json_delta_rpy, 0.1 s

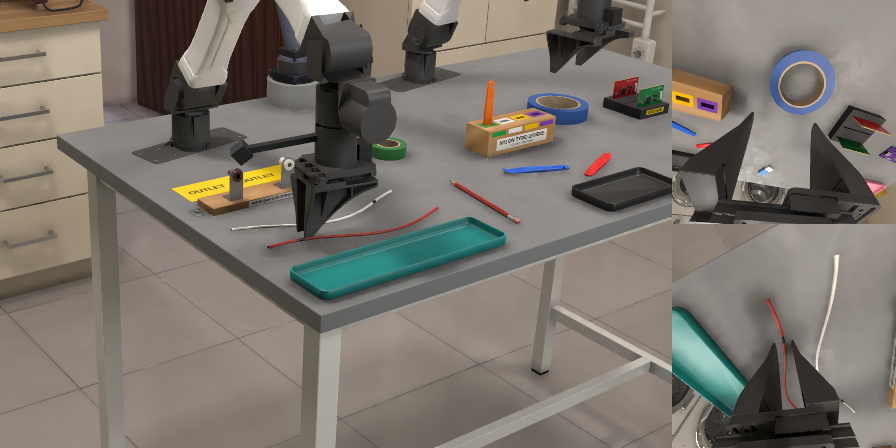R 451 -428 21, 1 1 -100, -94 34 -1, 20. L 396 295 111, 3 0 -100, 5 100 1, 75. Camera 1415 -1437 644, -61 68 -40, 73 68 4

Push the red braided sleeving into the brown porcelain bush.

{"right": {"position": {"x": -0.4, "y": -0.1, "z": -2.9}, "grip": 0.27}}
